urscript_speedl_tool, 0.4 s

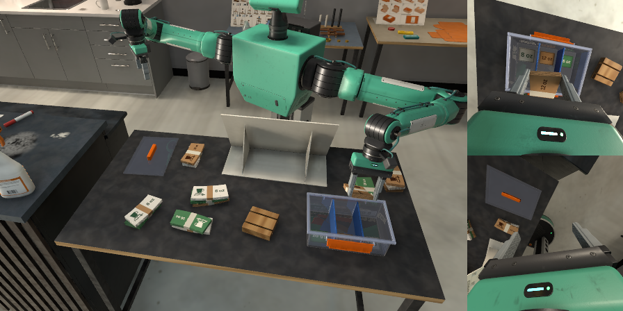R -394 569 1251, -1 100 1, -45 -1 89, 110. L 372 712 664, -13 95 -29, -98 -7 19, 63. Base. Camera 893, -2 64 77, 100 2 0

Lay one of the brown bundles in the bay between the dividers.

speedl(in_tool([0.000, 0.000, 0.000, 0.00, 0.00, 0.00]), a=5) # right
rq_move(0) # right
speedl(in_tool([0.070, 0.040, 0.001, -0.09, 0.51, 0.08]), a=5) # left
rq_move(124) # left
set_base([0.000, 0.000, 0.000])
